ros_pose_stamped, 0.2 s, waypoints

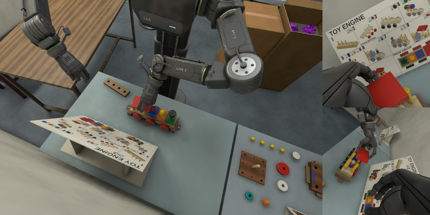R 451 -206 252, 0 0 -100, 26 97 0, 21, tips 12 22 105, 20 56 106, 5 56 106, -8 34 56, -18 32 50. L 415 39 155, 4 -25 -97, -99 -15 0, 54, tips 12 -8 105, 19 -74 106, 5 -74 105, -8 -35 47, -18 -35 43. Base. Camera 726 217 801, -44 -12 -89, -38 92 6
right_pose: {position: {x: 0.4508, y: -0.2055, z: 0.2519}, orientation: {x: 0.132, y: 0.991, z: 0.002, w: 0.000}}
right_gripper: {position: 0.0212}
right_thumb: {thumb_x: 0.0125, thumb_y: 0.0223, thumb_z: 0.1049}
right_index: {index_x: 0.0202, index_y: 0.0558, index_z: 0.1057}
right_middle: {middle_x: 0.0049, middle_y: 0.0564, middle_z: 0.1058}
right_ring: {ring_x: -0.0080, ring_y: 0.0336, ring_z: 0.0558}
right_little: {little_x: -0.0177, little_y: 0.0323, little_z: 0.0500}
left_pose: {position: {x: 0.4147, y: 0.0393, z: 0.1551}, orientation: {x: 0.752, y: -0.647, z: 0.096, w: 0.084}}
left_gripper: {position: 0.0536}
left_thumb: {thumb_x: 0.0124, thumb_y: -0.0077, thumb_z: 0.1046}
left_index: {index_x: 0.0194, index_y: -0.0740, index_z: 0.1057}
left_middle: {middle_x: 0.0050, middle_y: -0.0739, middle_z: 0.1051}
left_ring: {ring_x: -0.0082, ring_y: -0.0348, ring_z: 0.0475}
left_little: {little_x: -0.0183, little_y: -0.0346, little_z: 0.0431}
base: {forward: 0.0000, left: 0.0000, turn_left: 0.000}

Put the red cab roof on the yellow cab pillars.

right_pose: {position: {x: 0.4508, y: -0.2052, z: 0.2522}, orientation: {x: 0.132, y: 0.991, z: 0.002, w: 0.000}}
right_gripper: {position: 0.0210}
right_thumb: {thumb_x: 0.0126, thumb_y: 0.0227, thumb_z: 0.1049}
right_index: {index_x: 0.0201, index_y: 0.0555, index_z: 0.1057}
right_middle: {middle_x: 0.0049, middle_y: 0.0560, middle_z: 0.1057}
right_ring: {ring_x: -0.0080, ring_y: 0.0339, ring_z: 0.0550}
right_little: {little_x: -0.0175, little_y: 0.0324, little_z: 0.0501}
left_pose: {position: {x: 0.4025, y: 0.0202, z: 0.1446}, orientation: {x: 0.708, y: -0.694, z: 0.090, w: 0.094}}
left_gripper: {position: 0.0387}
left_thumb: {thumb_x: 0.0125, thumb_y: -0.0297, thumb_z: 0.1016}
left_index: {index_x: 0.0187, index_y: -0.0627, index_z: 0.1055}
left_middle: {middle_x: 0.0047, middle_y: -0.0616, middle_z: 0.1031}
left_ring: {ring_x: -0.0082, ring_y: -0.0347, ring_z: 0.0474}
left_little: {little_x: -0.0182, little_y: -0.0354, little_z: 0.0423}
